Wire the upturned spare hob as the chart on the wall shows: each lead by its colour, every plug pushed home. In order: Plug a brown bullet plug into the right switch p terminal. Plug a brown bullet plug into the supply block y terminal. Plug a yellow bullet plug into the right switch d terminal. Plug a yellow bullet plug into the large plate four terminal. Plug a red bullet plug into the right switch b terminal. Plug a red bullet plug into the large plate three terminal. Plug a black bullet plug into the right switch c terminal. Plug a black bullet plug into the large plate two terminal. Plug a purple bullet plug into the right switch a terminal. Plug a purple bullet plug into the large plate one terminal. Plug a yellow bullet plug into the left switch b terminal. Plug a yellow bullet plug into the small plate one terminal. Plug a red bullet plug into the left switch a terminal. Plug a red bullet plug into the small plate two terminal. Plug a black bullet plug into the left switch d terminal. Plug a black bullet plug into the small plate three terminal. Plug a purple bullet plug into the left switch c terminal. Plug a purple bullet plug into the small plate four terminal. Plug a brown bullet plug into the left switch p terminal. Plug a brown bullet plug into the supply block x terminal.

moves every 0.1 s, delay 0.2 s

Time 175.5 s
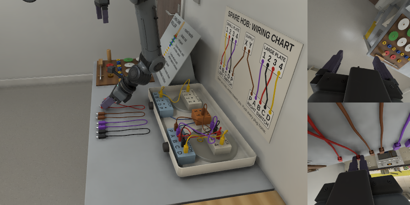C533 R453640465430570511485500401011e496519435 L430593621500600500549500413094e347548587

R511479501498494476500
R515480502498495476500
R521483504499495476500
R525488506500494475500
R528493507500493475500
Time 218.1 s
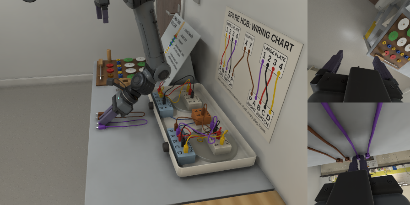C533 R456641439428568487518499402011e494522435 L430593621500600500549500413094e347548588

R506476498503500483500
R508477502505500478500
R512478505505500476500
R517479507505500475500
R522483509505500475500
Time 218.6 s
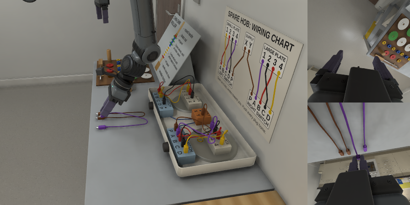C533 R458632440447584489519499402011e493502424 L430593621500600500549500413094e347548587

R527489511506500475500
R530494513506499475500
R531496513505499475500
R531497513505500475500
R532497513505500475500
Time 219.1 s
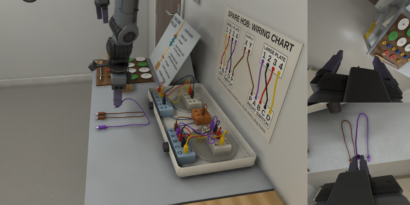C533 R473624446495600499519500402011e493484420 L430593621500600500549500413094e347548587

R531497513505499475500
R531497513505499475500
R531497512505499474500
R530497512504499475500
R530498513504500477500e488537505
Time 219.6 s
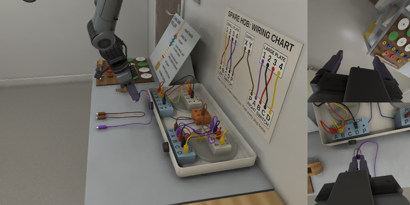C533 R490622453540591509520501402011e490491420 L430593621500600500549500413094e347548587

R532499515504500481500
R531502515502499488500
R528506512
R523508508
R517507504
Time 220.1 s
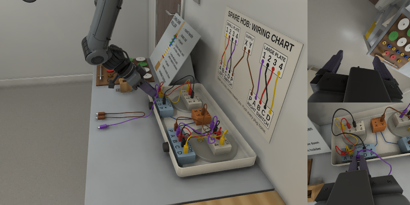C533 R507621461567573514521500402011e485507422 L430593621500600500549500413094e347548588

R508504502
hold
hold
hold
hold
